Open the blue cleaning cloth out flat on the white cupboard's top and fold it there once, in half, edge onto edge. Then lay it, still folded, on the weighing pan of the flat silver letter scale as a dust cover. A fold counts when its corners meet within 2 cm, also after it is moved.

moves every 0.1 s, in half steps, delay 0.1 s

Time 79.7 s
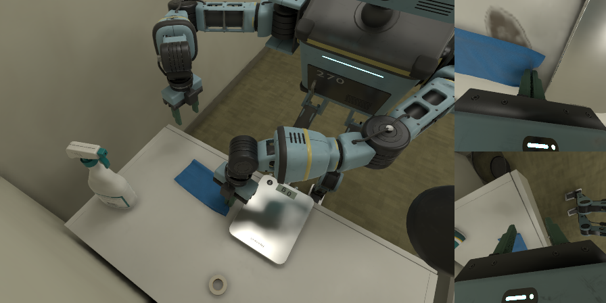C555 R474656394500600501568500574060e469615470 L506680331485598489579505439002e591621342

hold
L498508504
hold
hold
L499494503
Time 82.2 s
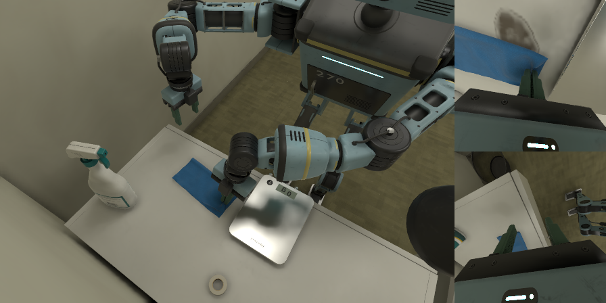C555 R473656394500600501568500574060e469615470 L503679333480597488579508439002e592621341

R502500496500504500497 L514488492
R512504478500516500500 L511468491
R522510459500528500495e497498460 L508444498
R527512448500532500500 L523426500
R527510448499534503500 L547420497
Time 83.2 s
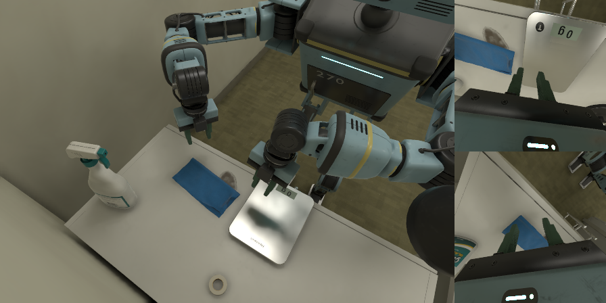C555 R484660374499600501594501534046e469617450 L530658331483598489580508440034e612610322

R528512450498534501497 L612490499504498491506
R528512450500534500500 L612492499505498490500
R527512448500534500500 L609492499506498491506
R527512448498534501500 L611492498506496491500
R528510450498534501495e520500448 L612492499506496491505
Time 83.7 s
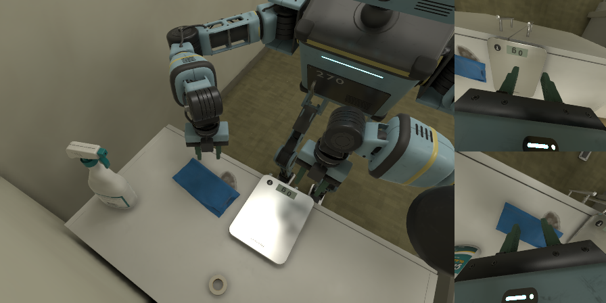C555 R493664359498600501600502499043e474620432 L563655331490599494582505443046e641609310

R530510449500536500500e521498447 L612490499505498490500
R527510448500534500497 L609492499505498490506
R527514448501534502500 L609492499505498492500
R528510450499534503497 L605492499505498492503
R530512449498534501500 L593494499505498492500
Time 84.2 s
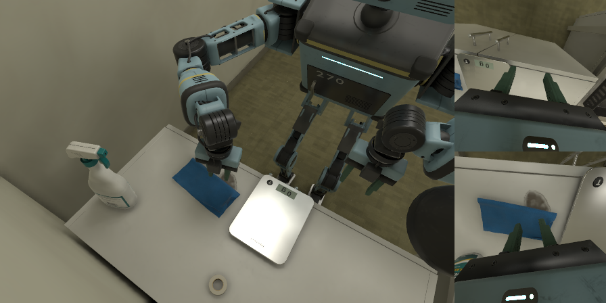C555 R500667346497600502595503469032e480620420 L590652331496600498583502444060e662608309

R528512450498534501500 L570494499505498492500e565496510
R526512451500534500500 L539498499e533492508
R524510455500530500500
R514506473500518500500
R505502492498506501497 L500500500
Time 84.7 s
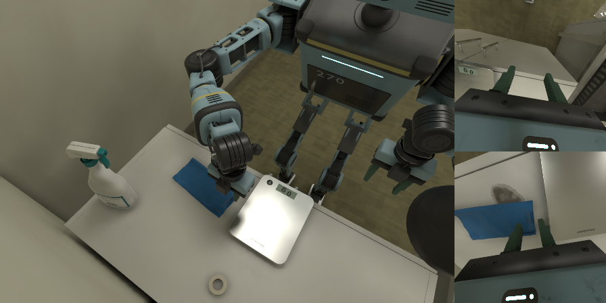C555 R507670333497600503581504442032e489621407 L602651331500600500584500445060e676608311

hold
hold
hold
R499500498
hold
R500500500
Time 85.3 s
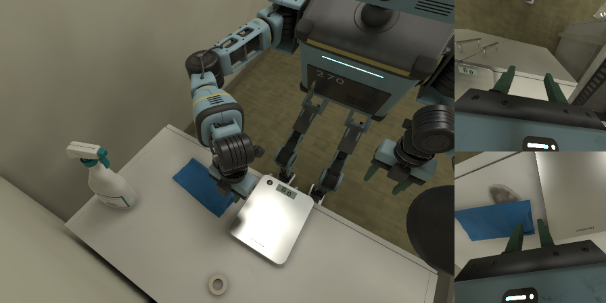C555 R507670333497600502581504441029e490621406 L602651331500600500584500445060e676608311

hold
R498504501
R491528501500506500500
R484552500500512500500
R486558499502510499500
R491548501500506500494
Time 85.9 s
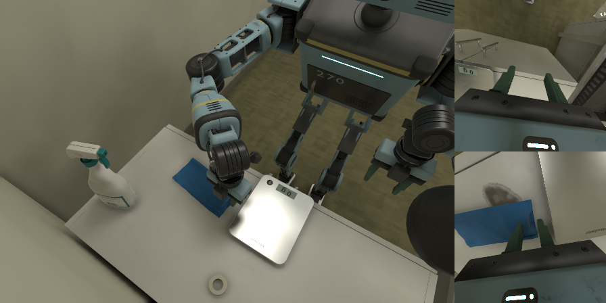C555 R505677333497600503578504437029e490624407 L602651331500600500584500445060e676608311

R495528503
R494508506500500500489
R494508506
R494508506500500500492
R493508507
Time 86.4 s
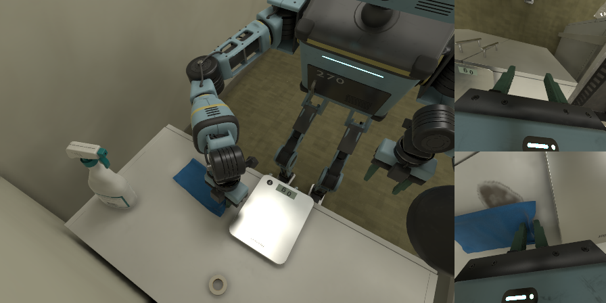C555 R503681334497600502577504436007e489627408 L603651331500600500584500445060e676608311

R493508507e494496506
R491508508
R491508508
hold
hold
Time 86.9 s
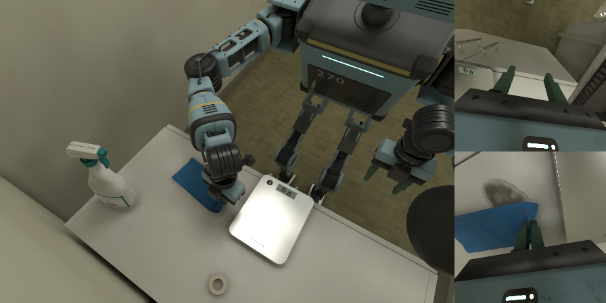C555 R501681335497600502576504436007e488627410 L603651331500600500584500445060e676607311

hold
R499496503
R499486503
R502476499500500500495
R507470496
R512468493
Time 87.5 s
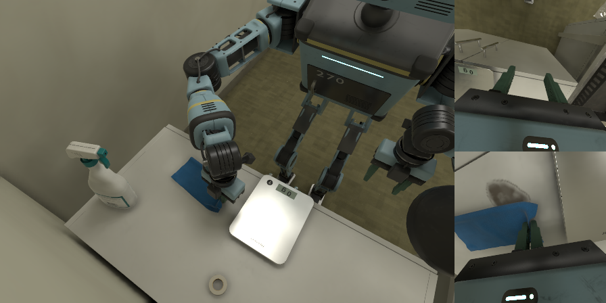C555 R501679335497600502576504436003e487625410 L602651331500600500584500445060e676607311

R516470492
R511482495
hold
hold
hold
R522496489500498500500
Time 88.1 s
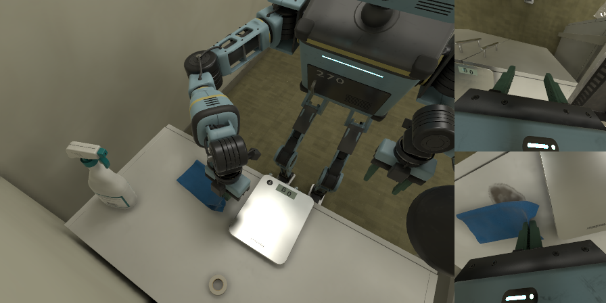C555 R504673334497600502576504436003e488623408 L602651331500600500584500445060e676607311

R543490478499496503500
R554488474499496503500
R554490474499496503500
R557492470498494501500e533488466
R559496466497494502500
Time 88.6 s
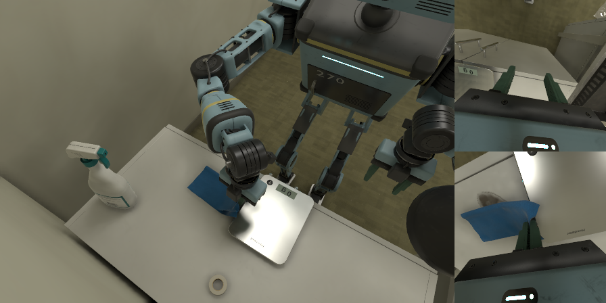C555 R515671329495600502578505438003e494622401 L602651331500600500584500445060e676607311

R561498465498494504500
R562500464499494503500
R562502464499496503500
R561506465498496504500
R555508467497496502500
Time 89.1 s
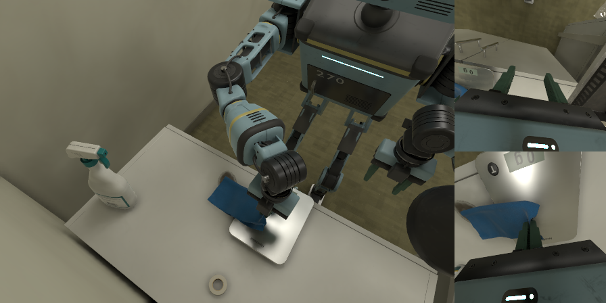C555 R532670319493600500581506442003e507620391 L602651331500600500584500445060e676607311

R551512469498496501500
R548514471
R545514470498496501500
R542516472
R536516475499498503500
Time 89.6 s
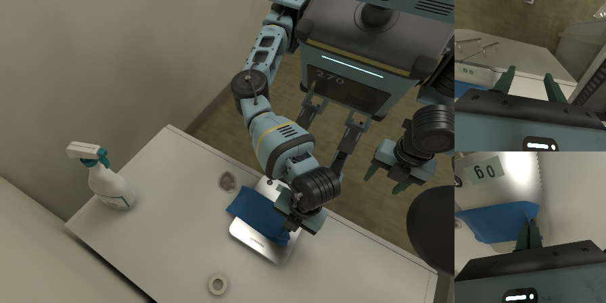C555 R545673311491600499583507444003e522621383 L603651331500600500584500445060e676607311

R521510485
hold
R500500500
hold
R500500500500500500511
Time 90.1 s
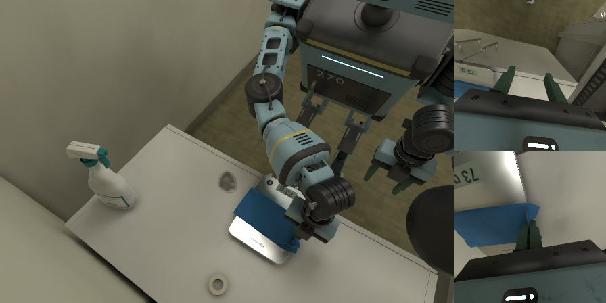C555 R551675307490599498583508445003e530621381 L602651331500600500584500445060e676608311

R503498498
R507496496500500500521
R509494495
R507490496500500500505
R503472498e500478500
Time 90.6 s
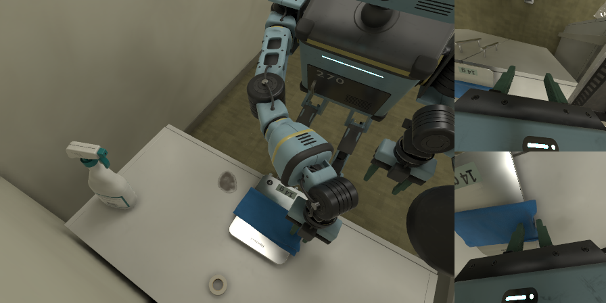C555 R552674307490599498583507445031e532620380 L603651331500600500584500445060e676608311

R500456500500500500520
R497456502
R495462503500498500525
R492464502
R491468505
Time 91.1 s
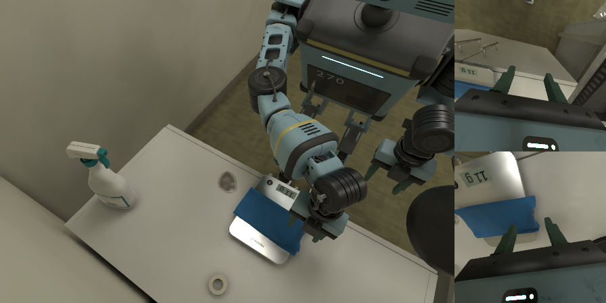C555 R552665307490599498583507445065e531615380 L603651331500600500584500445060e676608311

R496480505
hold
hold
hold
R468494498499500498509
